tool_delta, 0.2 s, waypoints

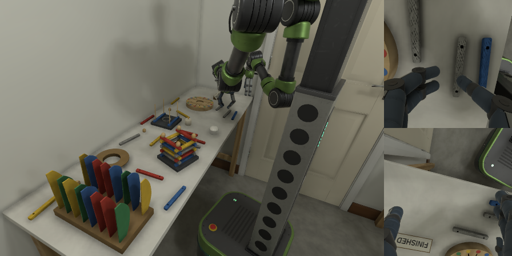R 390 479 1384, 0 100 0, -10 0 -99, 126, tips 0 -75 145, 12 75 147, -12 74 147. L 239 545 1253, -1 100 1, 86 1 -50, 24, tips 0 21 145, 12 -20 146, -12 -19 146. Base. Camera 1381, 3 50 87, 100 -5 0

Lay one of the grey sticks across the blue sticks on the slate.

R499501500500500500499t500500500i500500500m500499500 L507518508499499497501t500500500i500501500m500501500 B500500500
